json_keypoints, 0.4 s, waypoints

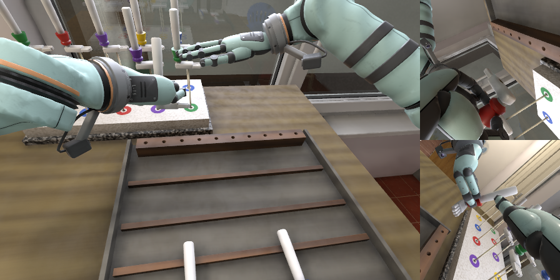R 645 -98 175, 6 38 -92, 14 91 39, 25, tips 46 87 63, 22 121 81, 3 129 86. L 617 13 177, 89 -2 -45, 3 100 2, 9, tips 14 -23 91, 15 -53 91, 6 -38 53. Base. Head -9 23. Camera 287 -20 376, 69 -13 -71, -14 -99 5
{"right": {"points": [638.1, -143.2, 285.3, 642.0, -118.0, 165.9, 648.5, -77.0, 183.2], "thumb": [46.4, 87.2, 62.5], "index": [22.1, 121.0, 81.2], "middle": [3.2, 128.5, 86.1]}, "left": {"points": [510.0, 15.2, 231.4, 617.7, 27.9, 177.8, 616.8, -1.5, 177.2], "thumb": [14.5, -23.1, 90.6], "index": [14.8, -52.7, 91.3], "middle": [5.6, -37.7, 52.7]}, "base": [0.0, 0.0, 0.000], "head": [-0.151, 0.398]}

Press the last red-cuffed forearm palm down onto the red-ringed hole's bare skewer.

{"right": {"points": [638.3, -138.9, 286.3, 642.1, -114.3, 166.8, 648.5, -73.3, 183.8], "thumb": [46.9, 87.0, 62.7], "index": [22.0, 120.7, 81.8], "middle": [3.2, 128.1, 86.7]}, "left": {"points": [510.3, 19.2, 231.5, 617.8, 26.9, 177.9, 617.2, 6.9, 177.5], "thumb": [15.0, -28.8, 87.8], "index": [16.8, -44.5, 88.1], "middle": [5.6, -37.7, 52.6]}, "base": [11.5, 27.0, 0.002]}
